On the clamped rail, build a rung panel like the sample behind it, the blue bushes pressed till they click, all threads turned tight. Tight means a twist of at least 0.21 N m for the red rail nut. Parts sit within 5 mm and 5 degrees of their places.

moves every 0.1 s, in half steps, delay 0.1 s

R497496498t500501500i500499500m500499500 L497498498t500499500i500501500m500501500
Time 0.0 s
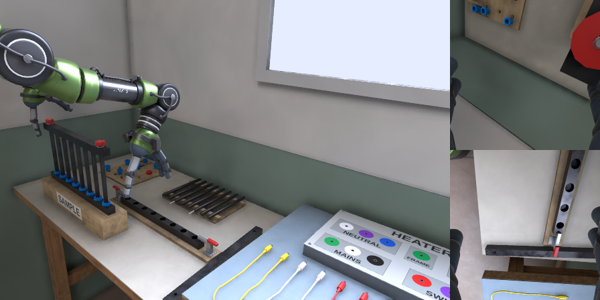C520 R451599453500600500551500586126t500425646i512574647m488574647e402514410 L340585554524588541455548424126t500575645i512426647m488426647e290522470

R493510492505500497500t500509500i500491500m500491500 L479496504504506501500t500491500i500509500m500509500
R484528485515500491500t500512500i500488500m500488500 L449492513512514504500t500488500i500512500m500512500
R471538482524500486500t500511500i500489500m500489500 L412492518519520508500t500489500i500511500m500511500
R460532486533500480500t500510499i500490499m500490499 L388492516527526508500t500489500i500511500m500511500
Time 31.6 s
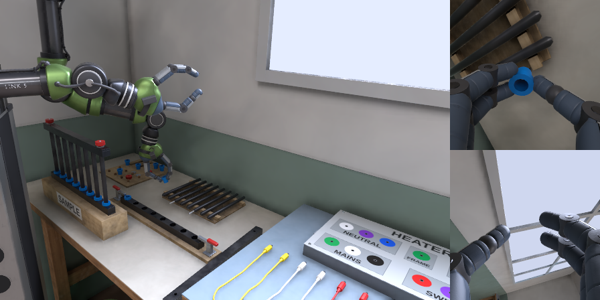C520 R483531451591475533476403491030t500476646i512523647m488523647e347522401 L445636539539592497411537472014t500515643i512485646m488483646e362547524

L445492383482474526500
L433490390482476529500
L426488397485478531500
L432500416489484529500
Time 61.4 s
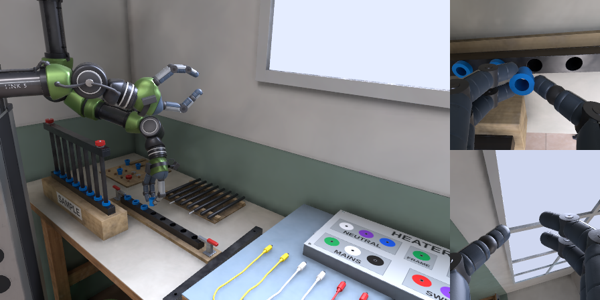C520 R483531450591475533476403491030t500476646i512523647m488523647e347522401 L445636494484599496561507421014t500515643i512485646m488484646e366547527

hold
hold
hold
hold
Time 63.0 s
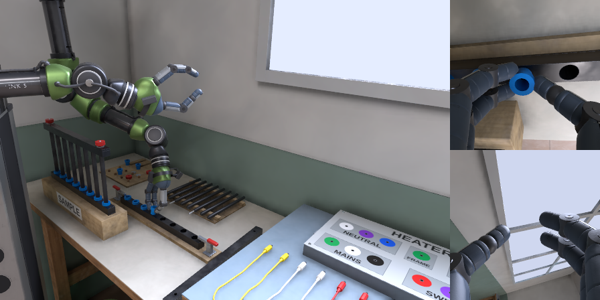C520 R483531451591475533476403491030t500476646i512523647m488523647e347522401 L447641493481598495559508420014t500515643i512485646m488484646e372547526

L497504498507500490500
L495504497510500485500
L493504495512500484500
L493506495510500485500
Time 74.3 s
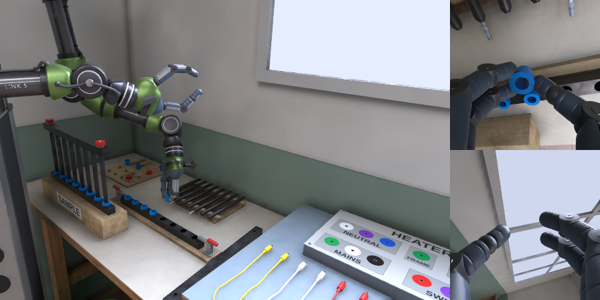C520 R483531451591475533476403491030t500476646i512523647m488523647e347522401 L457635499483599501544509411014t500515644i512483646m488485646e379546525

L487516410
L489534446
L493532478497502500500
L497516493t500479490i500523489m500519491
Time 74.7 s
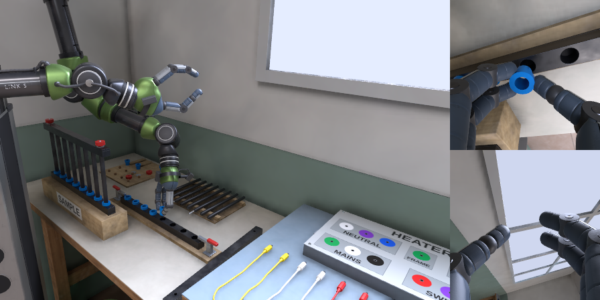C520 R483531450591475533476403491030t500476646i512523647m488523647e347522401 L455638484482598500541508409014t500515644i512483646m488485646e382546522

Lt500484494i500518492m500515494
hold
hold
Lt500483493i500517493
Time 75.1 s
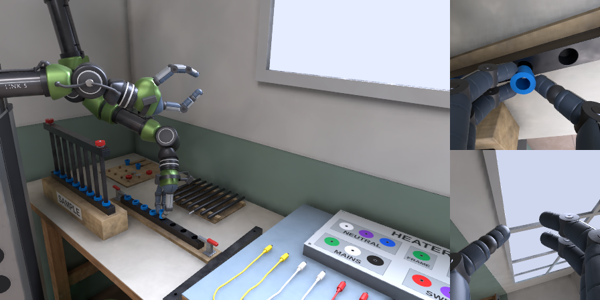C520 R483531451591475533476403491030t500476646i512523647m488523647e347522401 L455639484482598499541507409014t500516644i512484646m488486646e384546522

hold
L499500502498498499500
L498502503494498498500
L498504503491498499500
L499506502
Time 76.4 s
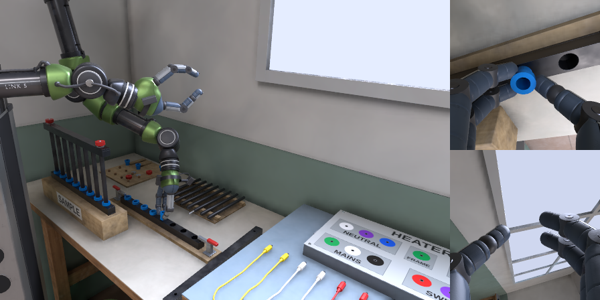C520 R483531450591475533476403491030t500476646i512523647m488523647e347522401 L456641484483598495542503409015t500517645i512484646m488486646e384545522

L496504499505500489500
L492506497506500485500t500479490i500519492m500516493
L493504495508500481500t500478490i500520492m500517493
L492504497507500483500
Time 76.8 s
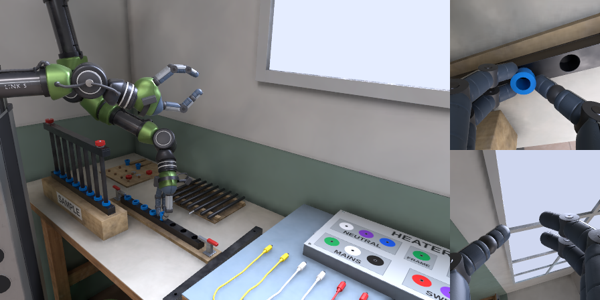C520 R483531450591475533476403491030t500476646i512523647m488523647e347522401 L456642484489599498542503409014t500516644i512484646m488486646e381546523

L494502498506500487500i500520491
hold
hold
hold
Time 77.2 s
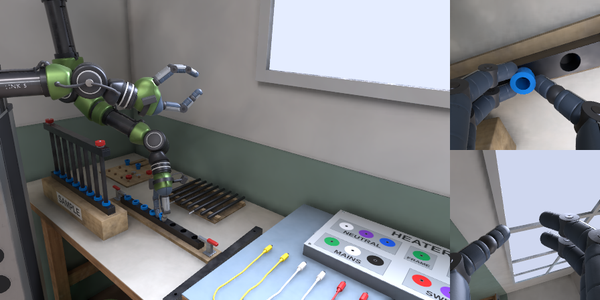C520 R483531451591475533476403491030t500476646i512523647m488523647e347522401 L455643484497600502542503409014t500516644i512484646m488486646e377546524

Lt500484493i500516494m500513495
Lt500494498i500505498m500505498
Lt500501500i500499500m500499500
Lt500502500i500498500m500498500
Lt500503500i500497500m500497500
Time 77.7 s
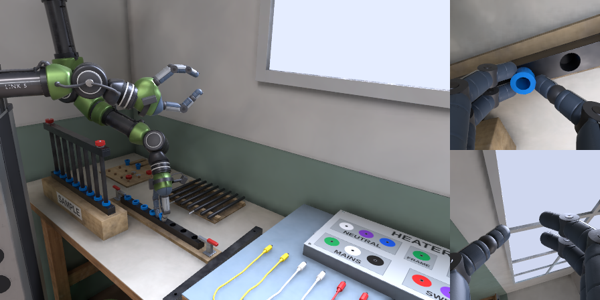C520 R483531450591475533476403491030t500476646i512523647m488523647e347522401 L455643484497600502542503409017t500517645i512483646m488484646e377546524

Lt500504500i500496500m500496500
hold
Lm500496500
Li500498500m500497500
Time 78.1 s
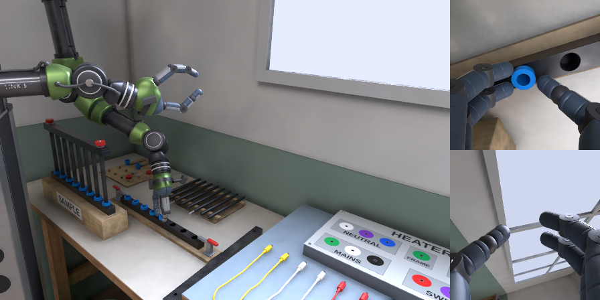C520 R483531450591475533476403491030t500476646i512523647m488523647e347522401 L455643484497600502542503409025t500522645i512479646m488481646e377546524

L500492500t500501500
L500486500
L502482494498500499500t500501500m500499500
L505484486498500496500
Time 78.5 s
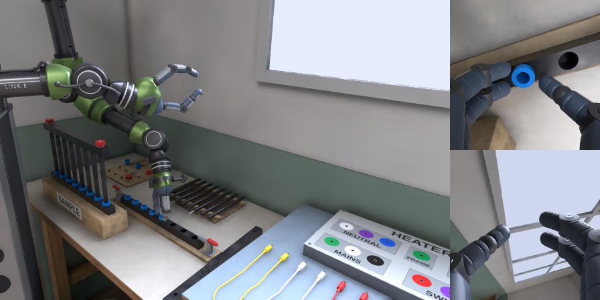C520 R483531450591475533476403491030t500476646i512523647m488523647e347522401 L455641484497600502542503409028t500523645i512477646m488478646e376547524

L508490479496500495500
L510498475
L508504481498500496500
L505510489
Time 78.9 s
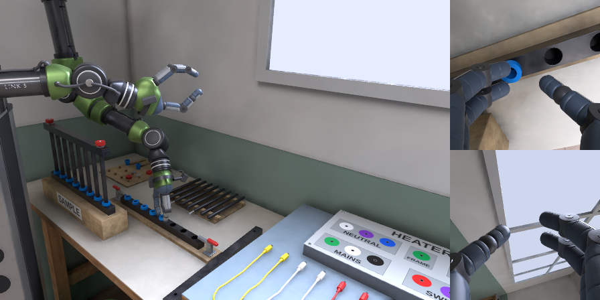C520 R483531451591475533476403491030t500476646i512523647m488523647e347522401 L457640480499600500542500409029t500523645i512477646m488477646e376546523

L501514496
L500516497
L497522500t500501501
L497524500i500501501m500501501
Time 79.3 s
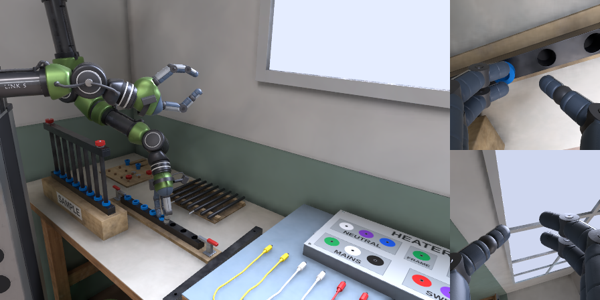C520 R483530451591475533476403491030t500476646i512523647m488523647e347522401 L457641479501600500542500409030t500523645i512476646m488476646e378546523

L499526502
L500526500m500501502
Li500501502
hold
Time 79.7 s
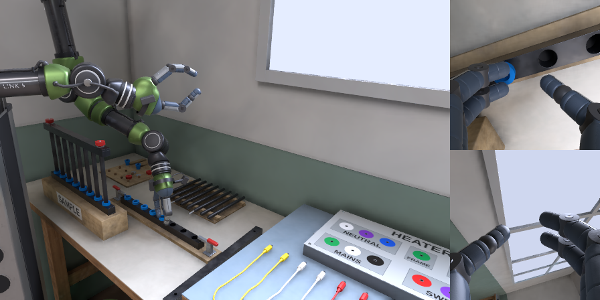C520 R482530451591474533476403491030t500476646i512523647m488523647e347522401 L457641479500600501543501410031t500524646i512476645m488476645e379546522

L499526502m500501503
Li500501503m500502503
hold
L499522502i500502503m500502503
L502498511496498499500
L507472525496492499500
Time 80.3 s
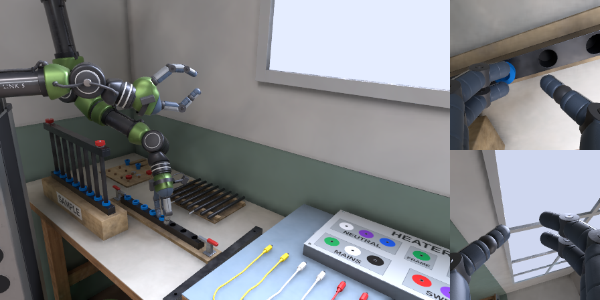C520 R482530451591474533476403491030t500476646i512523647m488523647e347522401 L457641479500600502543502410031t500524646i512477646m488477646e379546522

L522466559496478499500m500500502
L530472592497466500500i500499499m500499499
L530490617500458500500
L525498625502454501500
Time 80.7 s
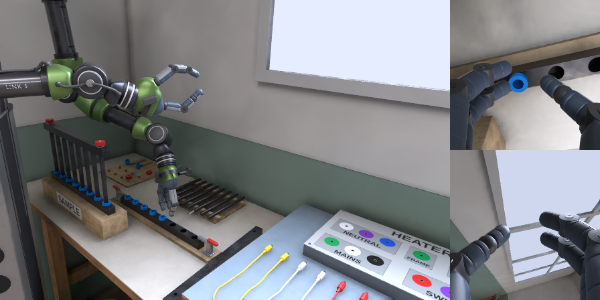C520 R484531450591475533476403491030t500476646i512523647m488523647e347522401 L461637488499600500553500415029t500524646i512478648m488478648e375547524

L519502626502454501500i500499499m500499499
L516502626503454502500
L511502627504454501500
L502502629504454501500
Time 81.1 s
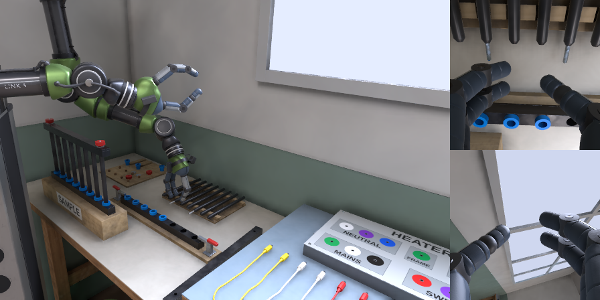C520 R483530451591475533476403491030t500476646i512523647m488523647e347522401 L464637510498600500574501433030t500524646i512477647m488477647e373547526

L494502627503454500500
L485502626502452501500
L477502623502452501500
L473502623503454502500
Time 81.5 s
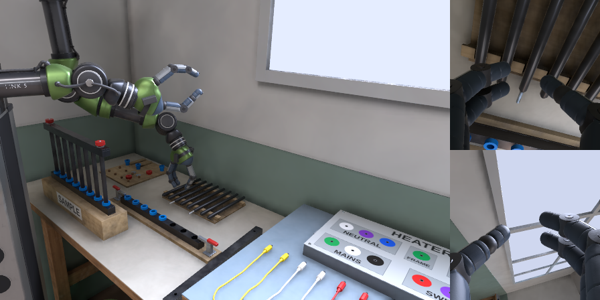C520 R483531451591475533476403491030t500476646i512523647m488523647e347522401 L464637533498600500590502457030t500524646i512477647m488477647e372547527

L466502621503454502500
L460502619503454502500
L454502614503454500500
L446500611503454500500
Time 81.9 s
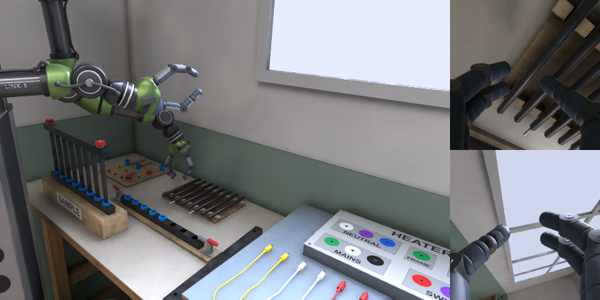C520 R483530451591475533476403491030t500476646i512523647m488523647e347522401 L459638555496600499599503485030t500524646i512477647m488477647e370547527

L440500607503454500500
L434500605502452501500
L429500601502452501500
L425500596502452501500
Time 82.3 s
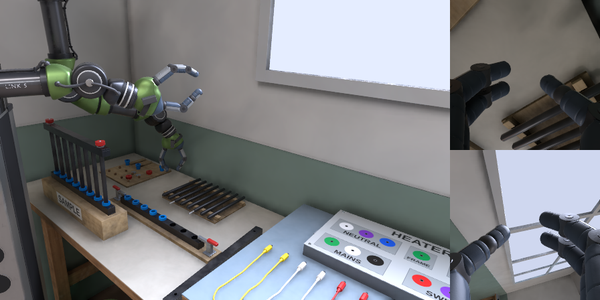C520 R483530451591475533476403491030t500476646i512523647m488523647e347522401 L449638574497600498599503514030t500524646i512477647m488477647e369547526

L420500590503454502500
L415500587503454502500
L410500583503454500500
L406500578503454500500
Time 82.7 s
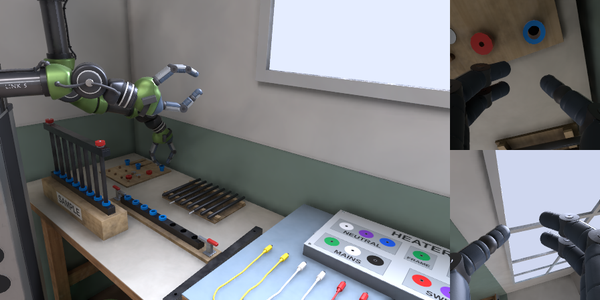C520 R483530451591475533476403491030t500476646i512523647m488523647e347522401 L435638591498600498591503542030t500524646i512477647m488477647e368547525

L402500570503454500500
L398500565502454501500
L394498557502454501500
L392498553502454501500
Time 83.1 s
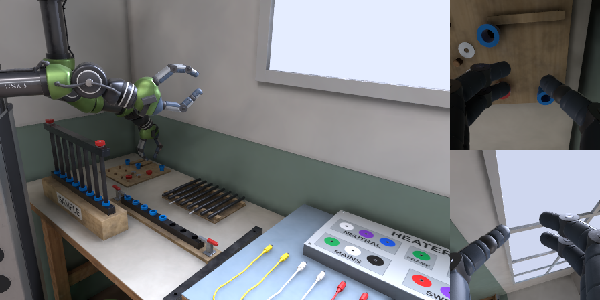C520 R483530451591475533476403491030t500476646i512523647m488523647e347522401 L417638604500600498575502566030t500524646i512477647m488477647e368547524

L389500547503452500500
L391504541504454501500
L414520528503466502500
L442536516502478501500
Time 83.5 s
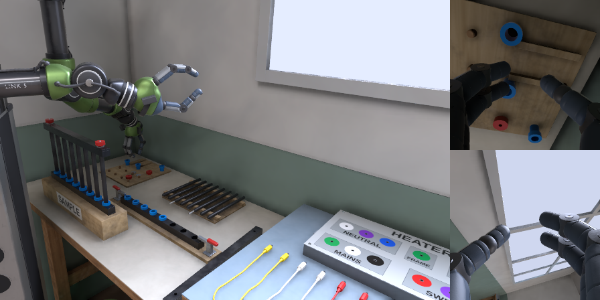C520 R483530451591475533476403491030t500476646i512523647m488523647e347522401 L398638613501600499553501585030t500524646i512477647m488477647e368547523

L473532508
hold
L497504500502498501500
hold
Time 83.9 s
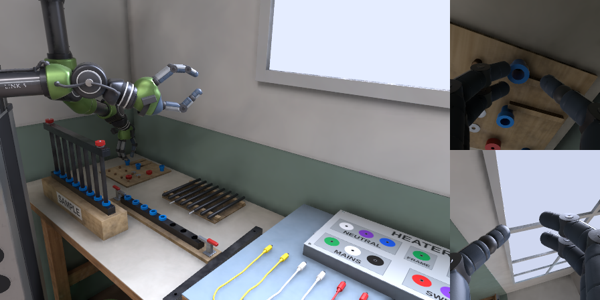C520 R483530451591475533476403491030t500476646i512523647m488523647e347522401 L391643615501600499544500590030t500524646i512477647m488477647e368547525

L500498497
hold
L500502497
L497516493
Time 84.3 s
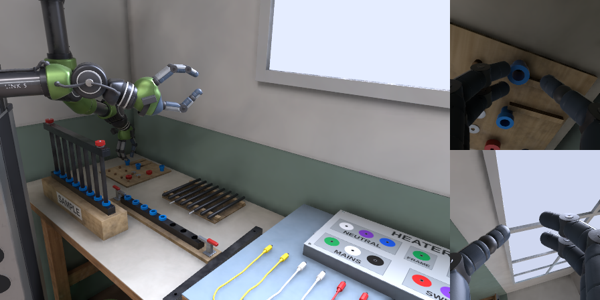C520 R483530451591475533476403491030t500476646i512523647m488523647e347522401 L390643615501600500544500590030t500524646i512477647m488477647e368547525

L495528489500500503500
L494524491
L496514495
hold
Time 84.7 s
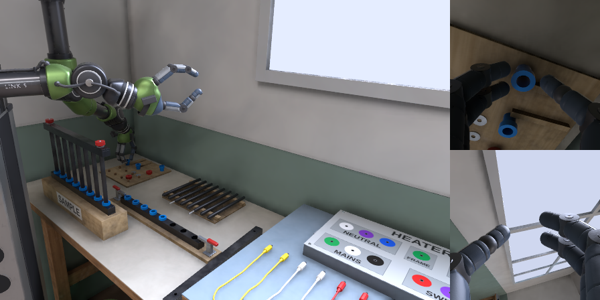C520 R483530451591475533476403491030t500476646i512523647m488523647e347522401 L390647614499600500544500590030t500524646i512477647m488477647e369547525

hold
hold
Lt500495500i500504500m500504500
Lt500491500i500508500m500508500
Lt500492498i500506499m500506499
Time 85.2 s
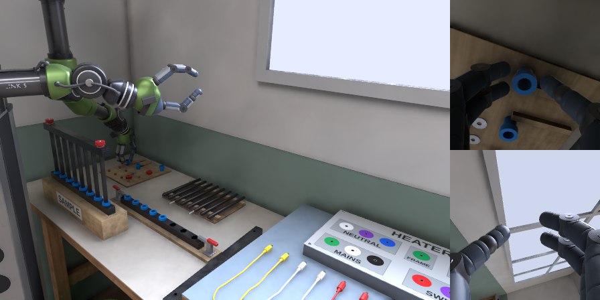C520 R483530451591475533476403491030t500476646i512523647m488523647e347522401 L390647614499600500544500590029t500524646i512478647m488478647e369547526

Lt500497500i500502500m500502500
Lt500497499i500502499m500502499
Lt500487495i500510497m500511497
Lt500476489i500518493m500519493
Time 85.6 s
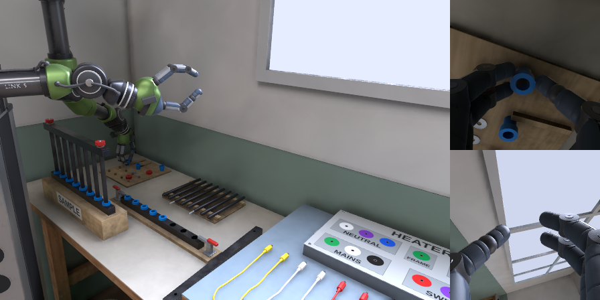C520 R483530451591475533476403491030t500476646i512523647m488523647e347522401 L390647614499600500544500590019t500518646i512482646m488482647e369547526

Lt500472485i500522490m500523490
L501494498t500474486
L501466498500502500500i500522490m500523490
L510436497500504500500t500476487
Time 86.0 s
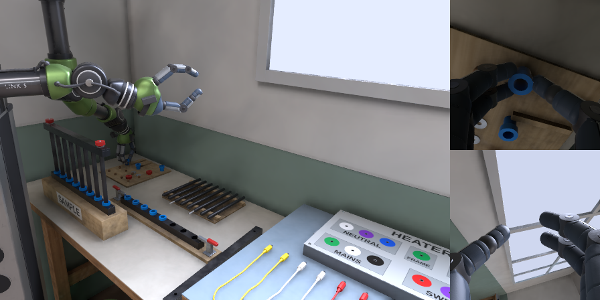C520 R483530451591475533476403491030t500476646i512523647m488523647e347522401 L390647614499600500544500590014t500514644i512484646m488483646e369547525

L540428492498514499500
L576440482498524499500
L606466472497534498500
L619486464497538498500
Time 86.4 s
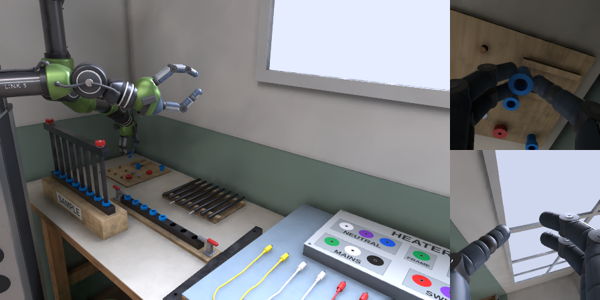C520 R483530451591475533476403491030t500476646i512523647m488523647e347522401 L396636613500600500550501586014t500514644i512484646m488483646e367547521

L623498454495540497500
L621502446495542497500
L619502439495542497500
L614502431495542497500
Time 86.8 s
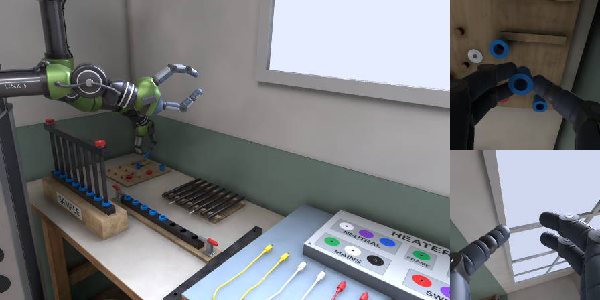C520 R483531451591475533476403491030t500476646i512523647m488523647e347522401 L417635605500600497570502572014t500514644i512484646m488483646e367547523

L608500422495540497500
L604500414495540497500
L599500411496540499500
L594500405496540499500
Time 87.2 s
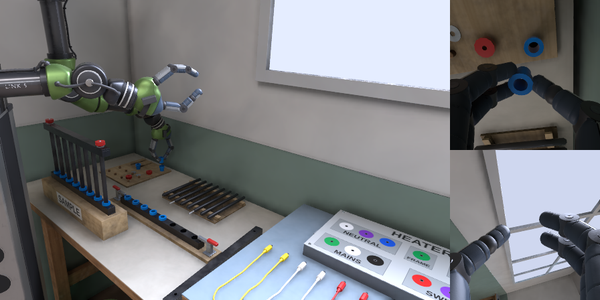C520 R483531451591475533476403491030t500476646i512523647m488523647e347522401 L437635592500600495586503552014t500514644i512484646m488483646e368547526

L587500400494540498500
L580500393494540498500t500477488i500523490m500524489
L574500388494540498500
L567500383496538499500
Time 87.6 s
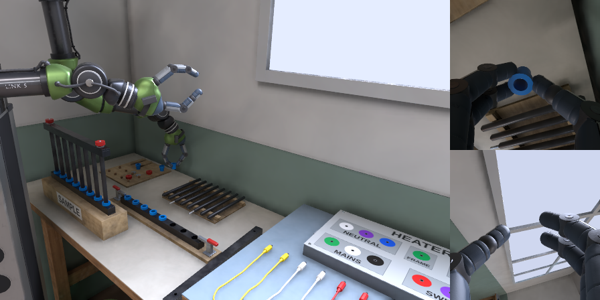C520 R483531451591475533476403491030t500476646i512523647m488523647e347522401 L453635574498600493596504529014t500514644i512484646m488483646e371547528

L560500381496538499500
L553498379496538499500
L546498376494538498500
L538498373493538500500
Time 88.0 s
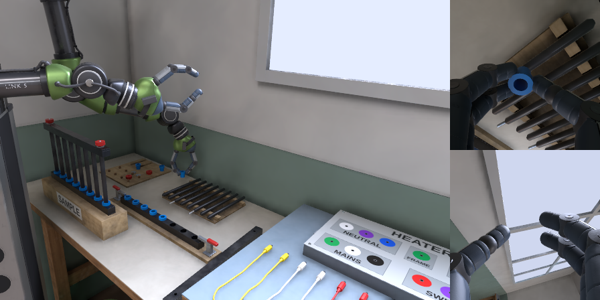C520 R483531451591475533476403491030t500476646i512523647m488523647e347522401 L465635553496600492600505505013t500514644i512484646m488483646e375547528

L530498370494538501500
L523498370494538501500
L514498368494538501500
L507498365494538501500
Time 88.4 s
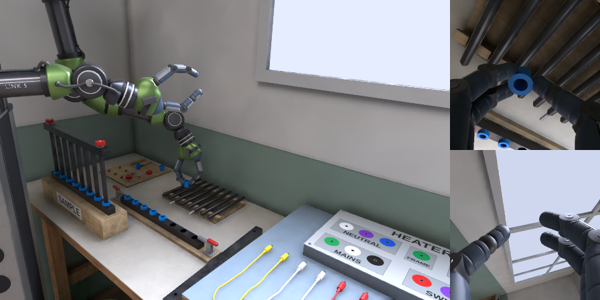C520 R483531451591475533476403491030t500476646i512523647m488523647e347522401 L471635530493599491598505481013t500514644i512484646m488483646e378546528

L499496365494538501500
L493496368496538502500
L484496369496536502500
L477498369496536502500
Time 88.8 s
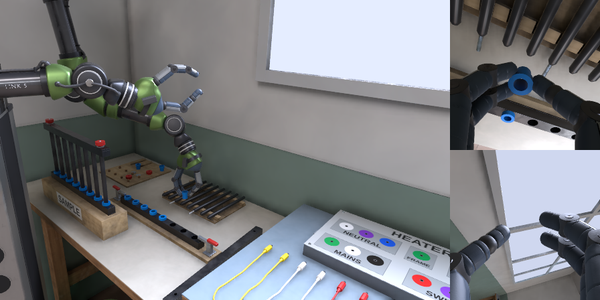C520 R483531451591475533476403491030t500476646i512523647m488523647e347522401 L471634506489599491591506458013t500514644i512484646m488483646e381546525

L470498372494536501500
L466500378496534502500
L471516409496526502500t500477489
L479532443496516502500
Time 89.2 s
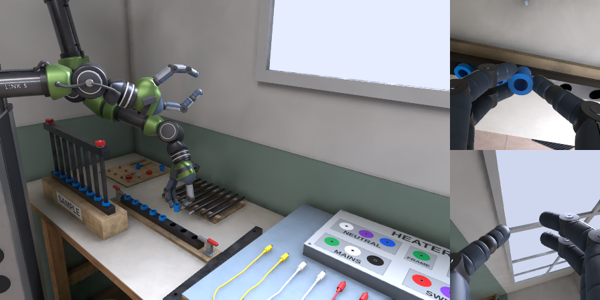C520 R483531450591475533476403491030t500476646i512523647m488523647e347522401 L467634483486599492579506439013t500514644i512484646m488483646e384545522

L488532475
hold
hold
hold
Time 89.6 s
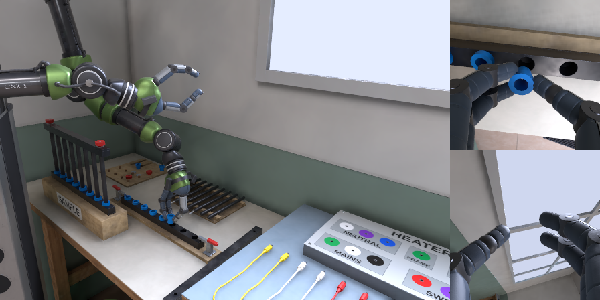C520 R483531450591475533476403491030t500476646i512523647m488523647e347522401 L464639475485598492574506433014t500515644i512484646m488483646e387545519

hold
hold
L503502502
L507504505499500502500
L508506506499500504500
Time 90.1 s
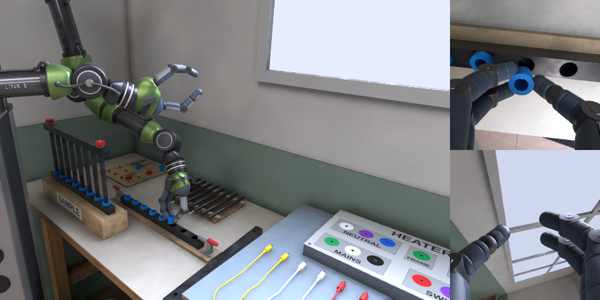C520 R483531450591475533476403491030t500476646i512523647m488523647e347522401 L464639475485598491575506434014t500515644i512484646m488484646e387545519

L505506503
L500508503
L500506503
L500504503
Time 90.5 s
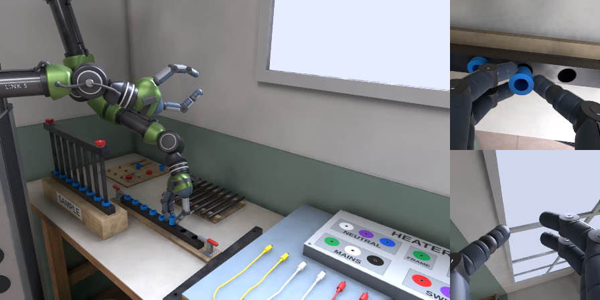C520 R483531450591475533476403491030t500476646i512523647m488523647e347522401 L465640476483598491574507434014t500515644i512484646m488484646e390544519

L502502504
hold
L502500504
L500502503501500498500
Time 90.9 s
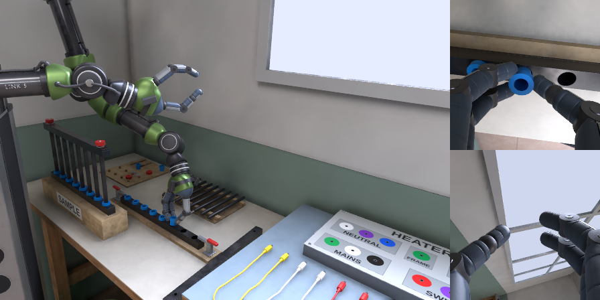C520 R483531450591475533476403491030t500476646i512523647m488523647e347522401 L466641476483598491574507434014t500515644i512484646m488484646e391544518

L500504500503500495500
L497504498509500491500
L495504497512502489500
L493504495514502488500
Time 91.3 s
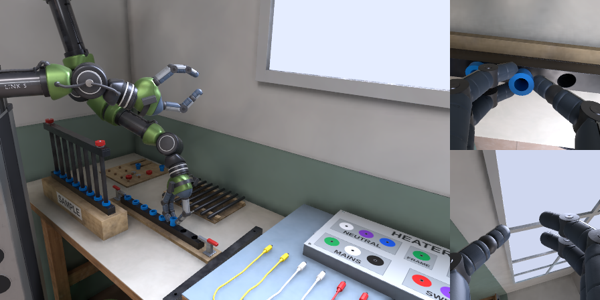C520 R483531450591475533476403491030t500476646i512523647m488523647e347522401 L466642476486599494575507434014t500515644i512484646m488484646e390544518

L493506495514500488500
L495506497512500489500
hold
L498500499502500497500
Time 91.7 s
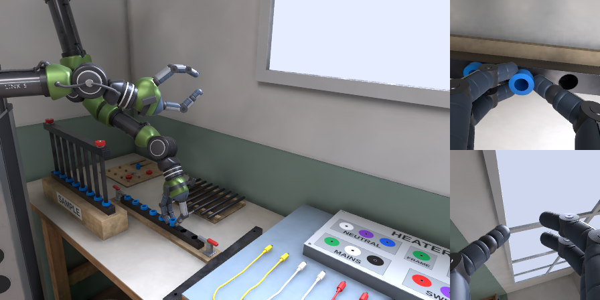C520 R483531450591475533476403491030t500476646i512523647m488523647e347522401 L465643476493600502575507434014t500515644i512484646m488484646e387545518

hold
hold
Lt500480491i500519491m500521490
Lt500492497i500508497m500509497
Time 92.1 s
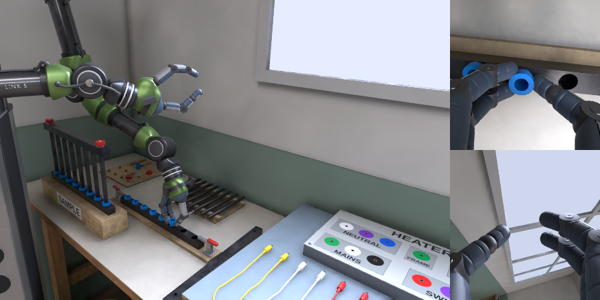C520 R483531450591475533476403491030t500476646i512523647m488523647e347522401 L465643476493600503575507434014t500515644i512484646m488484646e387545518

Lt500501500i500499500m500499500
Lt500501500i500498500m500498500
Lt500502500i500497500m500497500
Lt500503500i500497500m500497500
